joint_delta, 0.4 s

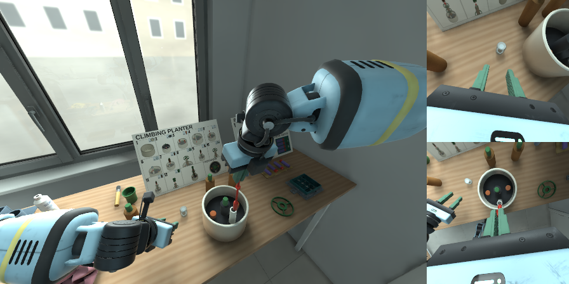R joints 145 27 -105 109 -76 73 55, 472 -69 285, 23 10 -97, 40 -92 0, 5. L joints 101 49 -102 134 -151 70 81, 459 149 85, 61 -18 -77, -28 -96 1, 38. Torso joints 432. Base. Camera 190 0 566, 86 0 -52, 0 -100 0

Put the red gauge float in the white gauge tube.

R482493490496479485504496
